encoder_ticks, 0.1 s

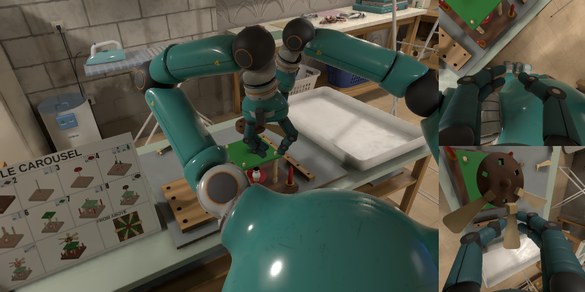R joints 147 16 -62 68 -85 88 -141, 447 241 288, 26 34 -91, 59 68 42, 15, tips 0 -16 146, 12 14 147, -12 16 147. L joints 154 84 -45 137 -30 102 18, 213 170 302, 19 -10 -98, 6 -99 12, 21, tips 0 19 145, 12 -18 146, -12 -19 147. Torso joints 346. Base. Camera -310 34 671, 74 38 -55, 40 -91 -8
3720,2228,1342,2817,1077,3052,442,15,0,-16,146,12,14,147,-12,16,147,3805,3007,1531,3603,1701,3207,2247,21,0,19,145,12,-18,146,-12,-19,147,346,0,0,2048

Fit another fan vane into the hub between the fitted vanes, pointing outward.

3699,2230,1339,2840,1063,3025,420,0,0,-9,143,12,10,146,-12,10,145,3806,3008,1531,3603,1702,3207,2248,21,0,19,145,12,-18,146,-12,-19,146,346,0,0,2048
